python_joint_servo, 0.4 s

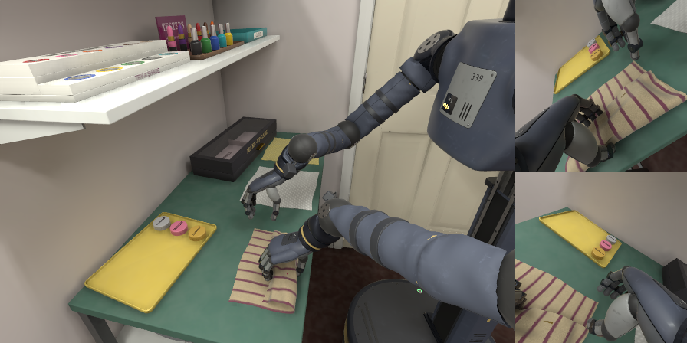R joints 41 9 -55 91 8 -83 69, 574 19 531, 3 18 -98, 98 -18 0, 48, tips 15 15 124, 21 78 126, 4 78 125, -13 79 122, -28 81 110. L joints 67 49 -101 109 27 -51 73, 513 166 480, 0 0 -100, -97 23 0, 49, tips 17 -20 124, 21 -88 126, 3 -81 127, -13 -79 122, -27 -81 109. Torso joints 729. Base. Camera 524 623 1021, 8 -86 -50, -100 -6 -6
right.servo_j([0.710, 0.157, -0.965, 1.583, 0.147, -1.457, 1.209])
right.gripper.move(0.048)
right.move_thumb(0.015, 0.015, 0.124)
right.move_index(0.021, 0.078, 0.126)
right.move_middle(0.004, 0.078, 0.125)
right.move_ring(-0.013, 0.079, 0.122)
right.move_little(-0.028, 0.081, 0.110)
left.servo_j([1.165, 0.849, -1.764, 1.896, 0.466, -0.892, 1.267])
left.gripper.move(0.049)
left.move_thumb(0.017, -0.020, 0.124)
left.move_index(0.021, -0.088, 0.126)
left.move_middle(0.003, -0.081, 0.127)
left.move_ring(-0.013, -0.079, 0.122)
left.move_little(-0.027, -0.081, 0.109)
torso.move(0.729)
base.move(0.000, 0.000, 0.000)

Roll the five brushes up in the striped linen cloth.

right.servo_j([0.696, 0.151, -0.975, 1.603, 0.131, -1.460, 1.219])
right.gripper.move(0.081)
right.move_thumb(0.015, -0.003, 0.124)
right.move_index(0.021, 0.096, 0.125)
right.move_middle(0.004, 0.097, 0.125)
right.move_ring(-0.013, 0.097, 0.122)
right.move_little(-0.028, 0.098, 0.106)
left.servo_j([1.166, 0.855, -1.764, 1.893, 0.476, -0.880, 1.261])
left.gripper.move(0.048)
left.move_thumb(0.015, -0.014, 0.125)
left.move_middle(0.004, -0.083, 0.126)
left.move_ring(-0.013, -0.087, 0.122)
left.move_little(-0.027, -0.088, 0.109)
